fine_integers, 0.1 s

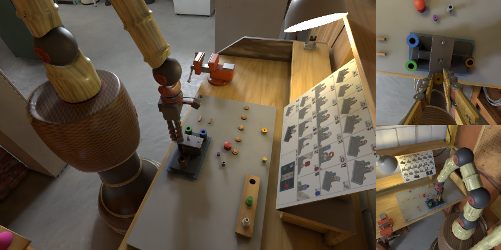R 335 -276 918, 0 0 -100, -50 -86 0, 22. Base. Camera 244 -775 1522, 17 65 -74, 94 -34 -8
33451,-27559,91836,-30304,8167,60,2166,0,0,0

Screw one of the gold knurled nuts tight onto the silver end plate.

33535,-27645,91878,-30368,7900,79,3666,3,-11,0
